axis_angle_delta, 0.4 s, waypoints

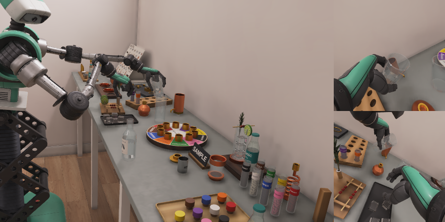R 535 -22 139, 12 15 -98, 99 -10 11, 40, tips 15 19 124, 23 74 125, 6 74 125, -10 40 66, -21 39 59. L 756 63 154, 26 -37 -89, -94 10 -32, 53, tips 15 -13 124, 23 -81 125, 6 -81 126, -10 -43 56, -22 -42 51. Base. Camera 140 -1578 568, 37 88 -30, 93 -36 7

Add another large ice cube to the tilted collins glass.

right position: -4.4 0.2 -5.7; rotation: -0.76 0.61 -0.23 11.0; gripper: 4.0; thumb: 0.0 0.0 0.0; index: 0.0 -0.1 0.0; ring: 0.0 0.0 -0.1; little: 0.0 0.0 0.0
left position: 0.0 0.0 0.1; rotation: 0.38 -0.92 0.10 0.1; gripper: 3.8; thumb: 0.2 -3.2 -0.7; index: 0.0 1.5 -0.2; middle: 0.0 1.5 -0.3; ring: 0.0 0.0 0.1; little: 0.0 0.0 0.0
base: 0.0 0.0 0.0
